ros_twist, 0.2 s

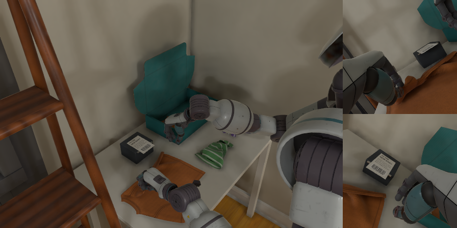R 696 3 108, 0 0 -100, 100 3 0, 14, tips 22 41 153, 30 76 155, 6 76 155. L 625 258 58, 54 0 -84, -84 -2 -54, 0, tips 20 -55 150, 27 -71 154, 6 -62 151. Base. Camera 7 776 999, 55 -60 -58, -74 -67 -1

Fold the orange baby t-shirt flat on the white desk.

right_twist: {linear: {x: 0.000, y: 0.000, z: 0.000}, angular: {x: 0.00, y: 0.00, z: 0.00}}
right_gripper: {position: 0.014}
right_thumb: {thumb_x: 0.000, thumb_y: 0.000, thumb_z: 0.000}
right_index: {index_x: 0.000, index_y: 0.000, index_z: 0.000}
right_middle: {middle_x: 0.000, middle_y: 0.000, middle_z: 0.000}
left_twist: {linear: {x: -0.019, y: -0.004, z: -0.027}, angular: {x: -0.01, y: -0.09, z: 0.00}}
left_gripper: {position: 0.000}
left_thumb: {thumb_x: 0.000, thumb_y: 0.000, thumb_z: 0.000}
left_index: {index_x: 0.000, index_y: 0.000, index_z: 0.000}
left_middle: {middle_x: 0.000, middle_y: 0.000, middle_z: 0.000}
cmd_vel: {linear: {x: 0.000, y: 0.000}, angular: {z: 0.00}}
